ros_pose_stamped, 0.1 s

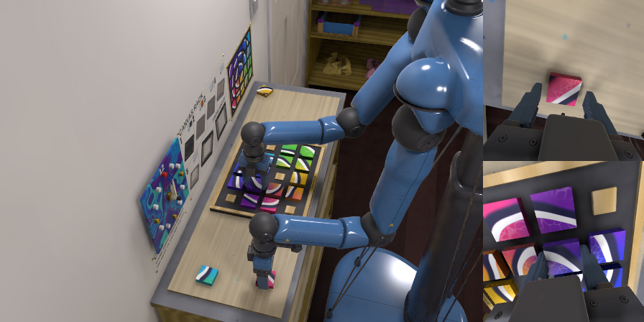R 528 35 47, 0 0 -100, 100 1 0, 50. L 402 363 42, 0 0 -100, 11 -99 0, 67. Base. Camera 162 1114 1299, 25 -66 -71, -95 -30 -6
right_pose: {position: {x: 0.5280, y: 0.0346, z: 0.0468}, orientation: {x: -0.704, y: -0.710, z: -0.002, w: 0.001}}
right_gripper: {position: 0.0505}
left_pose: {position: {x: 0.4021, y: 0.3628, z: 0.0421}, orientation: {x: 0.998, y: 0.055, z: 0.000, w: 0.002}}
left_gripper: {position: 0.0675}
base: {forward: 0.0000, left: 0.0000, turn_left: 0.000}

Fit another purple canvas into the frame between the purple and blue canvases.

right_pose: {position: {x: 0.5276, y: 0.0344, z: 0.0383}, orientation: {x: -0.705, y: -0.710, z: -0.002, w: 0.001}}
right_gripper: {position: 0.0446}
left_pose: {position: {x: 0.4022, y: 0.3628, z: 0.0277}, orientation: {x: 0.998, y: 0.055, z: 0.000, w: 0.001}}
base: {forward: 0.0000, left: -0.0001, turn_left: 0.000}
